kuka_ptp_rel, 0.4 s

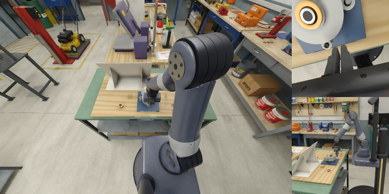R joints -19 28 110 0 42 19, 384 115 97, -1 0 -100, 0 -100 0, 6. Torso joints 539. Base. Head 0 54. Camera 14 154 714, 58 0 -81, 0 -100 0

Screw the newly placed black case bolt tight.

PTP_REL {A1 -0.90, A2 0.33, A3 -0.56, A4 0.00, A5 0.23, A6 0.89}
GRIP(14.0)
